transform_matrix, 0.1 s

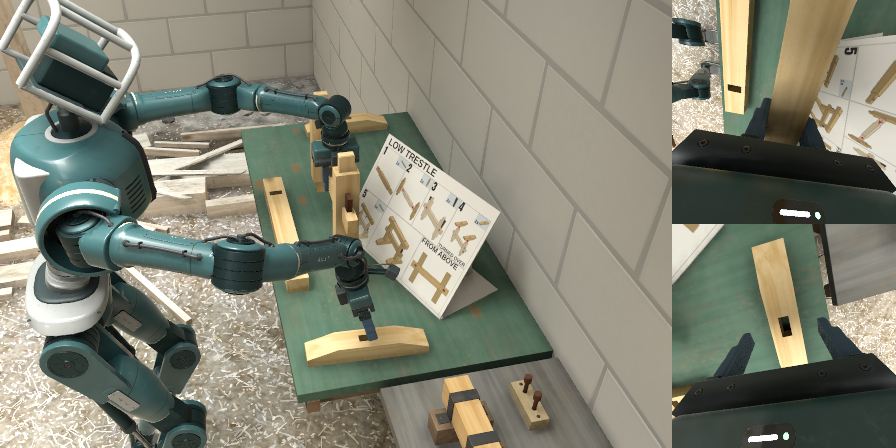R 582 -256 106, 25 -3 -97, -8 -100 1, 89. L 595 111 219, 0 1 -100, 100 -2 0, 36. Base. Camera 267 -1303 1220, 18 77 -61, 97 -23 0
right matrix: 0.964 -0.083 0.252 0.582 -0.078 -0.997 -0.027 -0.256 0.253 0.007 -0.967 0.106; gripper: 0.089
left matrix: 0.025 1.000 -0.001 0.595 1.000 -0.025 0.005 0.111 0.005 -0.001 -1.000 0.219; gripper: 0.036
base: 0.000 0.000 0.000

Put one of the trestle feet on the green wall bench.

right matrix: 0.964 -0.082 0.254 0.578 -0.078 -0.997 -0.027 -0.254 0.255 0.006 -0.967 0.070
left matrix: 0.025 1.000 0.000 0.594 1.000 -0.025 0.013 0.111 0.013 0.000 -1.000 0.222; gripper: 0.000
